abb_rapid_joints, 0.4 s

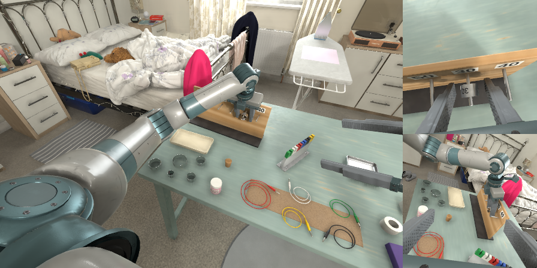R joints 43 24 -19 117 -95 80 -37, 572 -16 316, 18 90 -39, 95 -6 29, 127. L joints 59 31 -45 84 42 -93 -141, 784 307 122, 42 5 -91, 13 -99 0, 52. Torso joints 687. Camera 110 63 640, 60 43 -67, 59 -81 1
T_ROB_R: MoveAbsJ [43.3,24.0,-18.9,117.1,-95.2,80.1,-36.6], vmax, fine, tool0;
T_ROB_R: g_MoveTo 126.7;
T_ROB_L: MoveAbsJ [58.9,31.5,-44.7,83.6,41.7,-93.0,-141.2], vmax, fine, tool0;
T_ROB_L: g_MoveTo 52.1;
Set_torso [686.7];

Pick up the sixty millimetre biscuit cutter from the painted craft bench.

T_ROB_R: MoveAbsJ [42.0,18.6,-26.9,122.7,-109.4,79.0,-23.6], vmax, fine, tool0;
T_ROB_R: g_MoveTo 81.7;
T_ROB_L: MoveAbsJ [55.4,37.5,-41.0,100.0,44.8,-99.2,-136.3], vmax, fine, tool0;
Set_torso [685.7];
